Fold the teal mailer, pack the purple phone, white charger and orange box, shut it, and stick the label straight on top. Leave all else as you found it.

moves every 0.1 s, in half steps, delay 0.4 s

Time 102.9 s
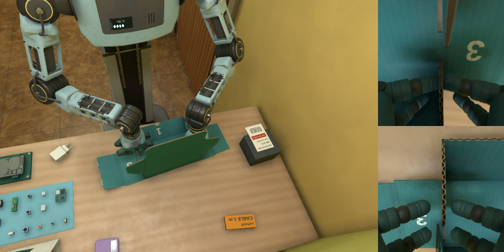C559 R471717349500600500593500537020t519482609i519518609m481519609r481481609e402669380 L531722351509597478593500537000t519506608i519494608m481476629r481524629e558661433

R501496498t500505500i500495500m500495500r500505500
Rt500505500i500495500m500495500r500505500
R501496498t500505500i500495500m500495500r500505500
R503498499t500505500i500495500m500495500r500505500
R503498499t500505500i500495500m500495500r500505500
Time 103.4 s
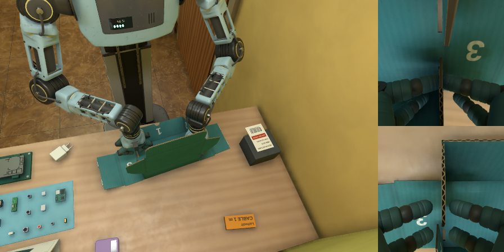C559 R471717349500600500593500537014t519485609i519515609m481515609r481484609e402669380 L531722351509597478593500537000t519506608i519494608m481476629r481524629e558661433

R502498501499498502500t500505500i500495500m500495500r500505500
R500498500t500502499i500497498m500497498r500503498
Rt500506494i500490491m500491492r500509492
Rt500510490i500484484m500486486r500514486
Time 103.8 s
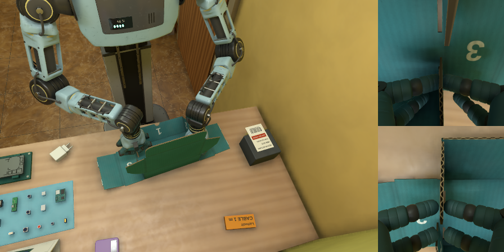C559 R472717348500600500593500537003t519491609i519510609m481510609r481490609e402669380 L531722351509597478593500537000t519506608i519494608m481476629r481524629e558661433

Rt500511490i500483483m500485485r500515485
Rt500511491i500483485m500485486r500515486
hold
Rt500510493m500494502r500506502
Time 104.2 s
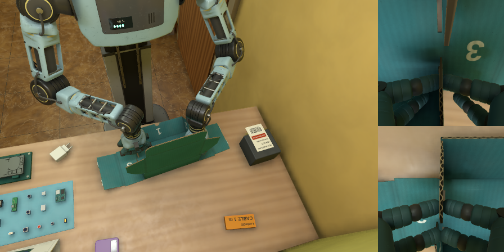C559 R472716348500600500592501538000t519493609i519508609m481506608r481494608e403669379 L531722351509597478593500537000t519506608i519494608m481476629r481524629e558661433

Rm500500504r500500504
Rm500501504r500499504
Rm500502504r500498504
Rm500502504r500498504
Rm500502504r500498504
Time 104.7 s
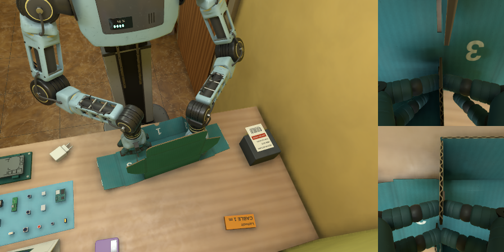C559 R472716348500600500592501538000t519494608i519507608m481505610r481494610e403669379 L531722351508597478593500537000t519506608i519494608m481476629r481524629e558661433

Rm500502504r500498504
hold
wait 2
Rm500500503r500500503
Rm500504504r500496504
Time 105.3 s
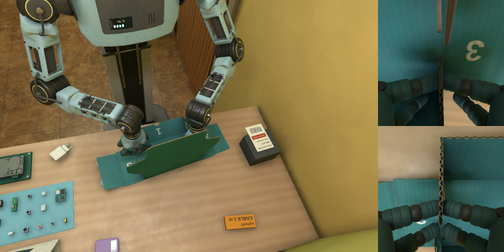C559 R472716348500600500592501538000t519494608i519507608m481510617r481490617e403669379 L531722351508597478593500537000t519506608i519494608m481476629r481524629e558661433

Rr500496504
Rm500505504r500495504
Rm500505504r500495504
Rr500495503
Rm500505503r500495503
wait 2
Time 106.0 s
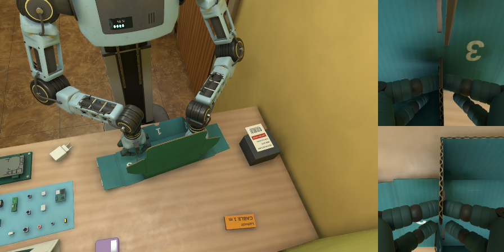C559 R472716348500600500592501538000t519494608i519507608m481513622r481486622e403669379 L531722351508597478593500537000t519506608i519494608m481476629r481524629e558661433

hold
R500500500
R502502494
R504504487498500499500
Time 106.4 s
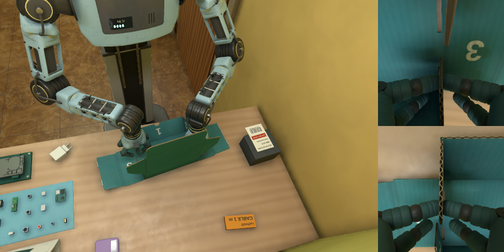C559 R472716348500600500592501538000t519494608i519507608m481519626r481481626e403669379 L531722351508597478593500537000t519506608i519494608m481476629r481524629e558661433

R507506479497500497500
R508510475
R509516472494500498500
R512520470494500498500
R511524472494500498500
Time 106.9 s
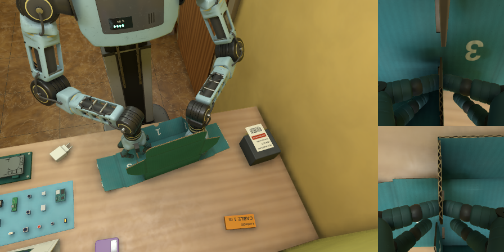C559 R472717347500600499592501538000t519494608i519506608m481520626r481480626e403669379 L531722351509597478593500537000t519506608i519494608m481476629r481524629e558661433

R510526476494500498500
R508524482494500498500
R507522485494500498500
R505516491
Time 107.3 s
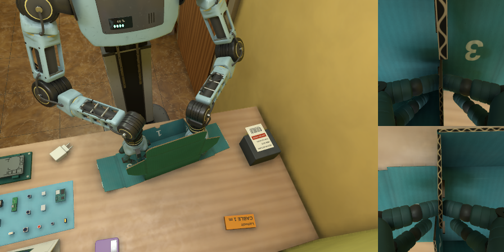C559 R474719343501600497592500538000t519494608i519506608m481520626r481480626e405669377 L531722351509597478593500537000t519506608i519494608m481476629r481524629e558661433

hold
R500506500
hold
hold
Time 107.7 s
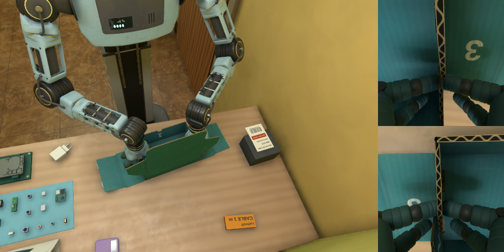C559 R476723339502600495592501538000t519494608i519506608m481520626r481480626e406668376 L531722351509597478593500537000t519506608i519494608m481476629r481524629e558661433

Rm500494502r500506502
Rm500490498r500511498
R497502501498500499500m500489497r500511497
Rm500488496r500512496
Rm500489496r500511496
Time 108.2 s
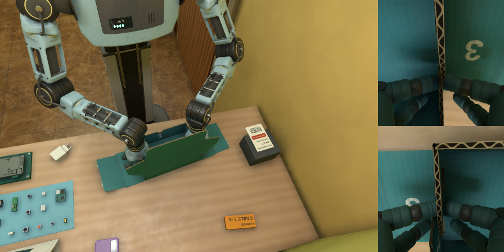C559 R476723338502600494592501538000t519494608i519506608m481520626r481480626e407668376 L531722351509597478593500537000t519506608i519494608m481476629r481524629e558661433

Rm500490497r500510497
Rm500490496r500511495
hold
R499504502
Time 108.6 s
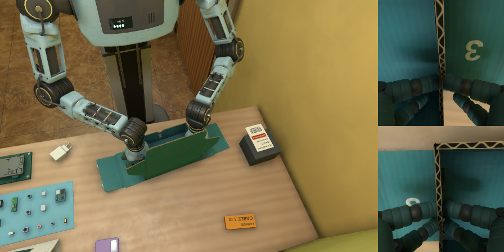C559 R476723338502600494592500539000t519494608i519506608m481508624r481492625e407669376 L531722351509597478593500537000t519506608i519494608m481476629r481524629e558661433

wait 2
Lt500494497i500511492m500491501r500509501
L500502500t500501501i500499501m500496483r500504483
L502500501m500497483
L501500503i500499501m500501485r500499485
L496500511508500503500m500503490r500497490
L491500522517498506500m500506495r500494495
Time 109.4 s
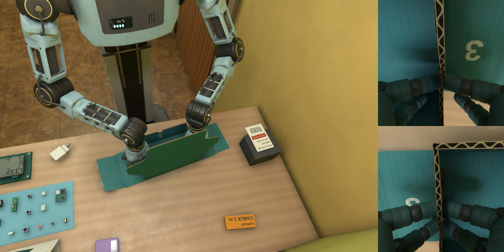C559 R476723338502600494592501539000t519494608i519506608m481507625r481493625e407669376 L531722352509597478593500537000t519507608i519494608m481473629r481528629e558661433

L486498529522496509500m500508497r500492497
L485498533524496510500i500501499m500503499r500497499
L485498533526496511500t500497497i500505496m500502498r500498498
L485498531524498510500t500495496i500508494m500504497r500496497
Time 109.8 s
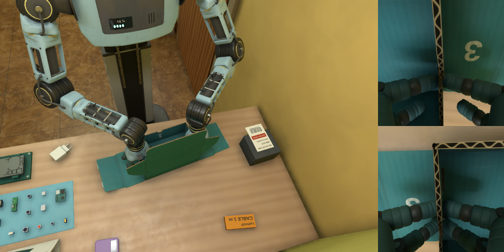C559 R476723338502600494592500539000t519494608i519506608m481507625r481493625e407669376 L531722353508598480593500537000t519508609i519492609m481474611r481526611e558661433

L489500522518498508500t500496497i500506495m500502498r500498498
Lt500496499i500506498m500500499r500500499
Li500505499m500498501r500502501
Lt500497500i500504499m500497501r500503501
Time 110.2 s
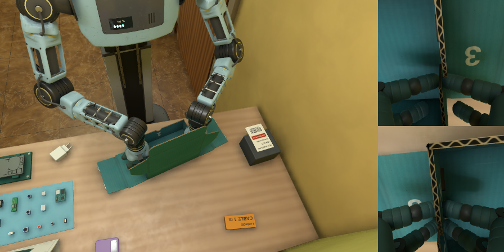C559 R476723338502600494592500539000t519494608i519506608m481507625r481493625e406669376 L529722357503600492592500539000t519508609i519492609m481479609r481521609e557661432

L499498502m500497501r500503501
Li500504497m500497501r500503501
L501500503500494500500t500499499i500502499m500499500r500501500
L501500503500482500500t500500499i500500499m500502500r500498500
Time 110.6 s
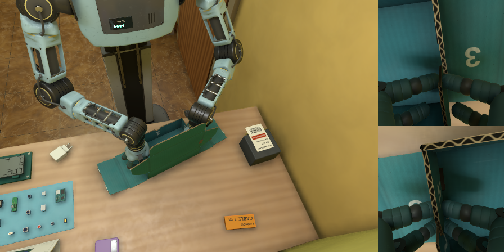C559 R476723338502600494592500539000t519494608i519506608m481507625r481493625e406669376 L528722360499600500592500540000t519507610i519492610m481480608r481520608e556661431

L503502503501476498500t500502500i500498500m500500499r500500499
Lt500504499i500496499m500498500r500502500
Lt500512499i500488499m500496502r500504502
Lm500498501r500502501
Lt500507499i500493499m500501500r500498500
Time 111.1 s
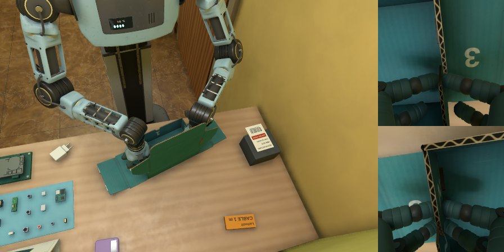C559 R476723338502600494592501539000t519494608i519506608m481507625r481493625e406669376 L528722360499600500590501543000t519508610i519492611m481478608r481522609e556661431

Lt500502500m500505500r500495500
Lm500505500
hold
Lt500499500r500498500
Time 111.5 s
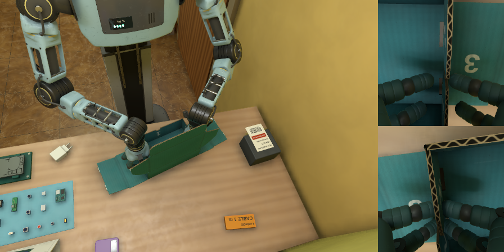C559 R476723338502600494592501539000t519494608i519506608m481507625r481493625e406669376 L528722361500600500587500550019t519518609i519483610m481476609r481525610e556662432

L496498507
L492496518
L487496527
L485496533497502501500
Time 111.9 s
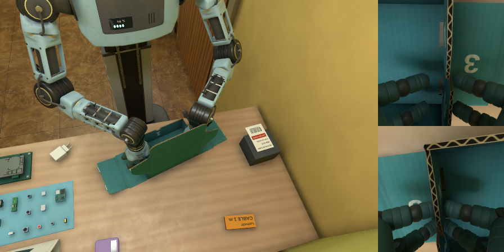C559 R476723338502600494592501539000t519494608i519506608m481507625r481493625e406669376 L528722361500600500587500550023t519520609i519481609m481480609r481520609e556662432

L489498528
L492498518
hold
hold
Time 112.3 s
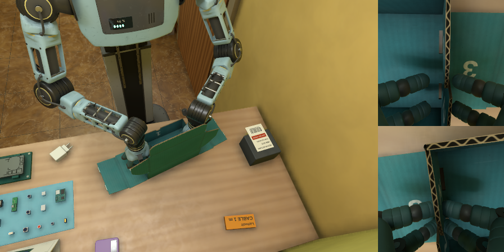C559 R476723338502600494592501539000t519494608i519506608m481507625r481493625e406669376 L527722363500600500587500550022t519519609i519481609m481481609r481519609e556662433

hold
hold
hold
Lt500495500i500505500m500505500r500495500
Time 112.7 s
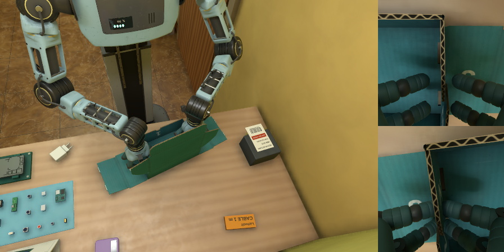C559 R476723338502600494592501539000t519494608i519506608m481507625r481493625e407669376 L526721366500600499587501549022t519519609i519481609m481481609r481519609e557662436

hold
Lt500495500i500505500m500505500r500495500
L500500500501500498500t500495500i500505500m500505500r500495500
Lt500495500i500505500m500505500r500495500
Lt500495500i500505500m500505500r500495500
L497500501502500501500t500495500i500505500m500505500r500495500
Lt500495500i500505500m500505500r500495500
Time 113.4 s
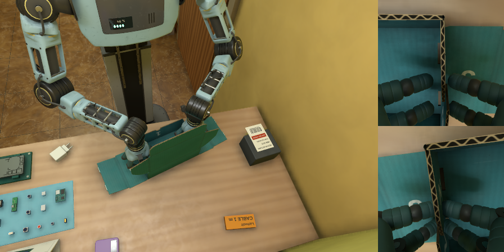C559 R476723338502600494592501539000t519494608i519506608m481507625r481493625e407669376 L526721366500600499587501549013t519514609i519485609m481485609r481515609e557662436

Lt500499500i500503500m500505500r500495500
Lt500498498i500504497m500503498r500496497
Lt500493493i500511490m500510491r500489490
Lt500489489i500517484m500516484r500484483
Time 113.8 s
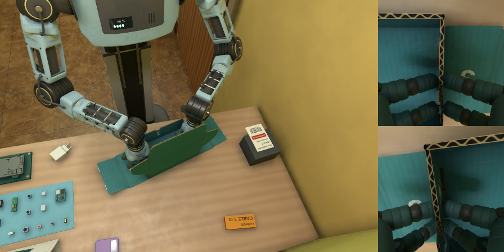C559 R476723338502600494592501539000t519494608i519506608m481507625r481493625e407669376 L526722366500600500587500549002t519508609i519490609m481491609r481509609e557662436

Lt500488489i500517483m500517483r500483483
Lt500489491i500516485m500516485r500484485
Lt500490492
hold
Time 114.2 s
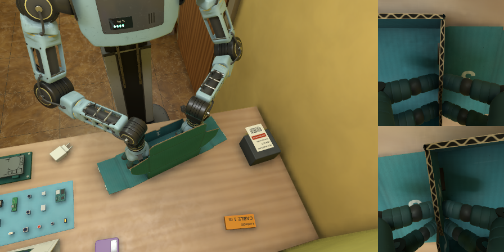C559 R476723338502600494592501539000t519494608i519506607m481507625r481493625e407669376 L526722366500600500587500549000t519507609i519492609m481493609r481507609e557662436

L499498502
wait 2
R497502501500498500500t500509493i500485487m500491496r500509495
Rt500504497i500493495m500496498r500504498 L499500502
R497502501500496500500t500499500i500501500m500500501r500500501 L499502502
R498502499500496500500t500498500i500503500m500502503r500498503
R498502499500494500500t500496500i500504500m500503504r500497504 L497504501
R497502501498494499500t500488499i500515500m500519506r500481506
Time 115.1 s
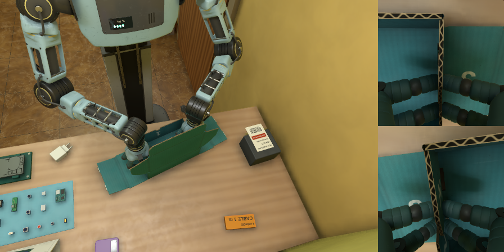C559 R476723338502600494592500539000t519494608i519506608m481507625r481493625e406669376 L526722366500600500587500549000t519506607i519493608m481494608r481506608e557662436

R497500501498494499500t500481501i500519501m500529505r500471505
R497498501500494500500t500486501i500514501m500527502r500473502
R497498501500494500500i500507501
R497498501500494500500t500499501m500507493r500493494
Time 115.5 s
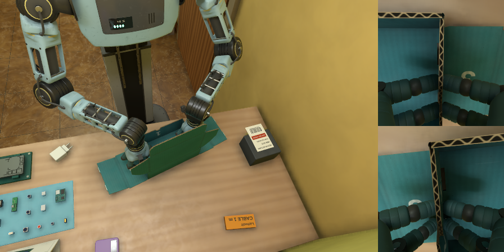C559 R476724338502600494591500542002t519491608i519509608m481510628r481490628e406668376 L526722366500600500587500549000t519506607i519493608m481494608r481506608e557662436

Ri500501501m500501488r500500488
Rm500498488r500502488
Rm500492487r500509486
Rm500490488r500510488
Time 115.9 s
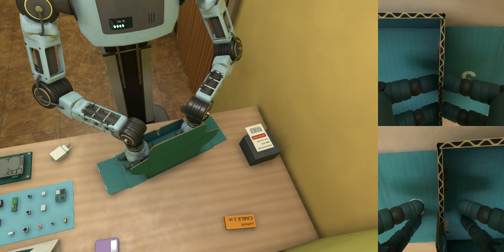C559 R476724338503600494590500544033t519475609i519525609m481535632r481465633e406668375 L525722366500600500587500549000t519506607i519493608m481494608r481506608e557662436

Rm500490490r500509490
hold
hold
Rr500501499
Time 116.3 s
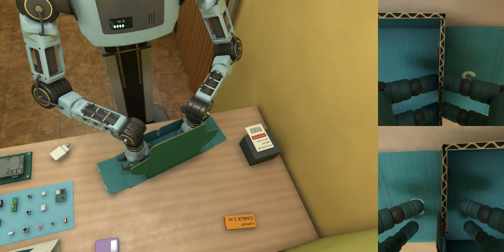C559 R476724338503600494589501546035t519475610i519526610m481535620r481465620e405668375 L525722366500600500587500549000t519506607i519493608m481494608r481506608e557662436

hold
hold
R500480500
R500460500e503500499
R498432499
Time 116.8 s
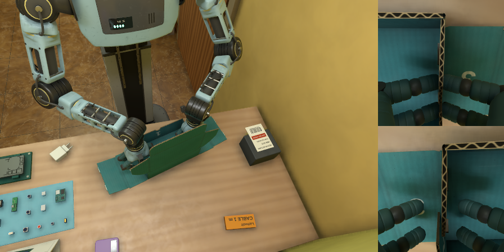C559 R476724338503600494589500546035t519475610i519526610m481525610r481474610e405668375 L525722366500600500587500549000t519506607i519493608m481494608r481506608e557662436

R492416497
R475416487
R453428476503500499500
R435452468506498494500
R423476464512498489500
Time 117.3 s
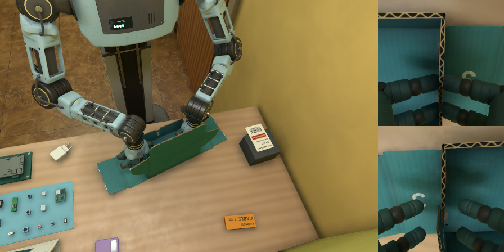C559 R476718338503600494589500546035t519475610i519526610m481525610r481474610e405668375 L525722366500600500587500549000t519506607i519493608m481494608r481506608e557662436

R422500468517496480500
R425514473523496476500
R426528475524494472500
R429538474524496472500e453490520
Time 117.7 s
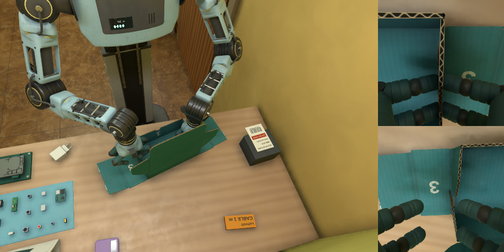C559 R471706336504600494589499546035t519475610i519526610m481525610r481474610e401666372 L526722366500600500587500549000t519506607i519493608m481494608r481506608e557662436

R428554470519498475500
R433570467513498479500
R451588475509500486500
R480594491505500491500
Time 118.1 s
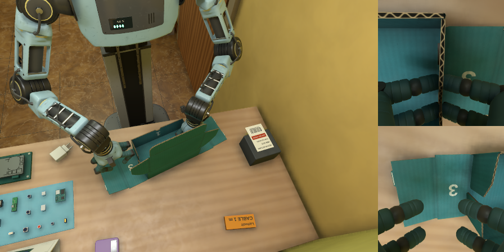C559 R457707330517598507586481548035t519475610i519526610m481525610r481474610e389664374 L525722366500600500587500549000t519506607i519493608m481494608r481506608e557662436

R513570511
R537538523501500496500
R537514523
hold
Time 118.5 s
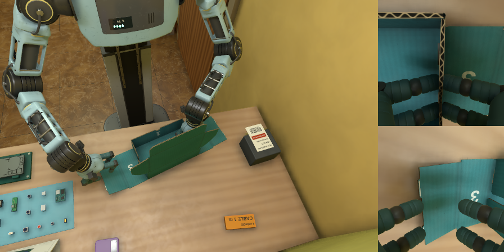C559 R446718325530594517582465546035t519475610i519526610m481525610r481474610e384663377 L525722366500600500587500549000t519506607i519493608m481494608r481506608e557662436

hold
hold
hold
R512496508501500498500 L501502503498500499500
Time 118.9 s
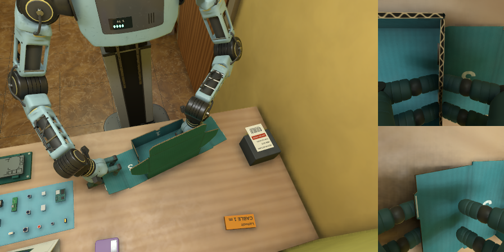C559 R450727327533593519581462546035t519475610i519526610m481525610r481474610e388665378 L525722366500600500587500549000t519506607i519493608m481494608r481506608e557662436

R522494516502500494500 L501504503
R522484516504500489500 L501506503499500497500
R513474511507500485500 L499506502499500497500
R508462507509500484500 L499506502497500497500
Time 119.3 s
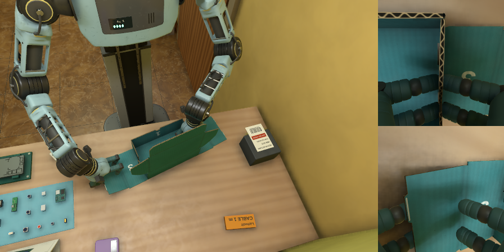C559 R451727328533592519581462546035t519475610i519526610m481525610r481474610e388665378 L525722366500600500587500549000t519506607i519493608m481494608r481506608e557662436

R507454504510500482500 L499508502t500490493m500516484
R509452505511500478500
R510450508514500477500
R521444513511500480500e504504506
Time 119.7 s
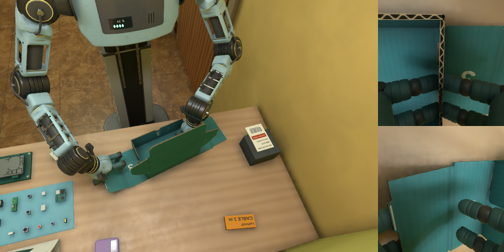C559 R454724330539590521578456544035t519474610i519526610m481525610r481474610e388665379 L525722366501600499587500549000t519506607i519493607m481494607r481506608e557662436

R533434522
R547432528
R558434534
R569444540499500502500
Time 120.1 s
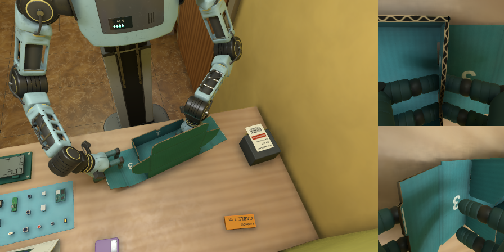C559 R456717330548584526573445541035t519474610i519526610m481525610r481474610e387665379 L525722366501600498587500549000t519506607i519493607m481494607r481506608e557662436

R576452544498500506500
R581468548495500509500
R585482549494500513500
R583498549491500514500
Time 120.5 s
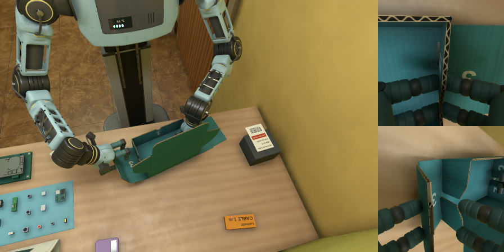C559 R464705335552581528570441540035t519474610i519526610m481525610r481474610e388666380 L525722366501600498587500549000t519506607i519493607m481494607r481506608e557662436

R580510546491500516500e559512499
R569522540491500514500
R552524532494500511500
R501502503501500498500 L501506503
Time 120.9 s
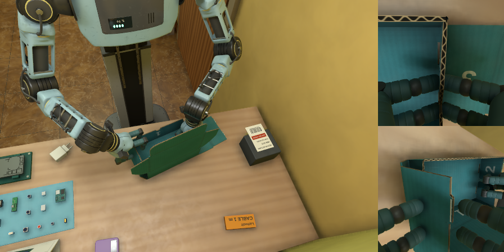C559 R477700343547585526574447541035t519474610i519526610m481525610r481474610e395667379 L525722366502600499587499549000t519506607i519493607m481494607r481506607e557662436

R446478472509500484500
R402470446516500472500 L499504502
R380478435520500465500t500499500e423486510
R377490432518500466500e432484509 L499502502
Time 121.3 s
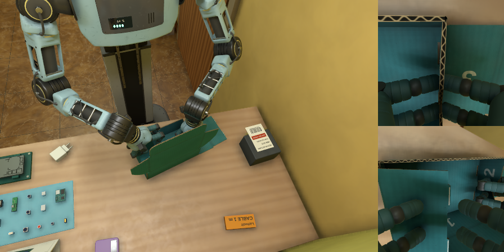C559 R488703348540589522577454544035t519474610i519526610m481525610r481474610e404669378 L525722366502600499587499549000t519506607i519493607m481494607r481506607e557662436

R379500432513500473500e444482503
R389508435 L501502503
R396514438501500498500
R412524441492500512500
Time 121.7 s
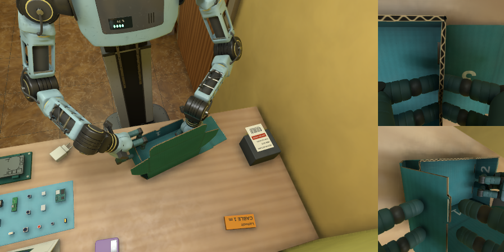C559 R473699340553580530569440539035t519474610i519526610m481525610r481474610e395667379 L525722366502600499587499549000t519506607i519493607m481494607r481506607e557662436

R432540446487500521500
R463562460 Li500515487m500515486
R491574476
R504558489499500504500
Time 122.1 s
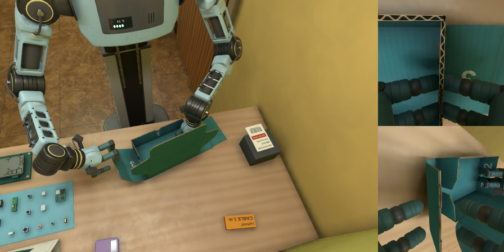C559 R457701331559573533564432536035t519475610i519526610m481525610r481474610e386664379 L526722366502600499587499549000t519506607i519493607m481494607r481506607e557662436

hold
hold
hold
R501500503
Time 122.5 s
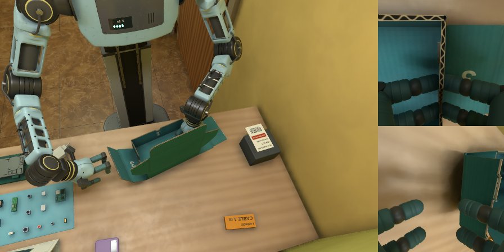C559 R449711323553580530569439539035t519475610i519526610m481525610r481474610e385662375 L525722366502600499587499549000t519506607i519493607m481494607r481506607e557662436

hold
R510502508504500493500
R525506515510500482500
R542502525515500473500
R555492531515500473500
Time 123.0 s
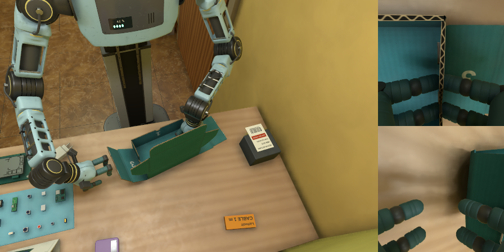C559 R449714322552580529570440540035t519475610i519526610m481525610r481474610e387663375 L525722366502600499587499549000t519506607i519493607m481494607r481506607e557662436

R563480538515500475500
R567474539512500477500
R569476540513500475500
R567484539513500475500
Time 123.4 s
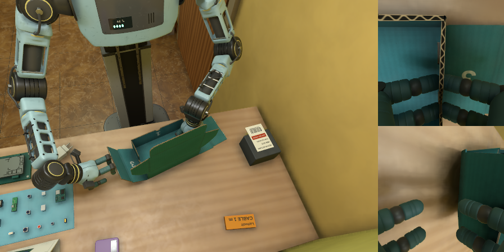C559 R454714325560572534563431536035t519475610i519526610m481525610r481474610e389664375 L525722366502600499587499549000t519506607i519493607m481494607r481506607e557662436

R563490538514500477500
R559494537513500481500
R558498534509500486500
R554500533
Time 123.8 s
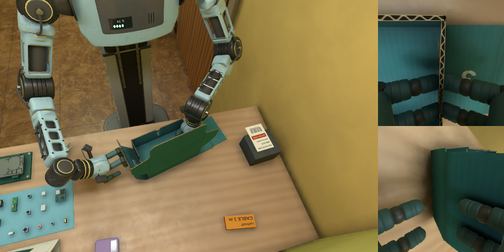C559 R465710331569560539552420530035t519475610i519526610m481525610r481474610e393666378 L525722366502600499587499549000t519506607i519493607m481494607r481506607e557662436

R544504527496502505500
R528504518487502519500
R515508511481500532500m500501501
R508508507479500537500i500501501e499500497
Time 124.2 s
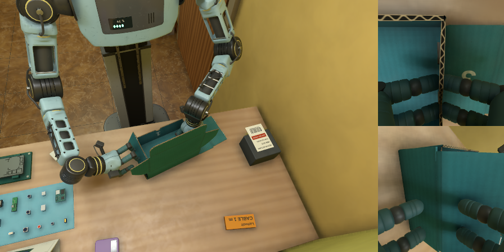C559 R475709337575550543543413525035t519475610i519525610m481525610r481474610e398669380 L525722366502600499587499549000t519506607i519493607m481494607r481506607e557662436

R507510504478500539500
R507510504476500540500
R505512504476500540500i500501501
R505512504476500540500
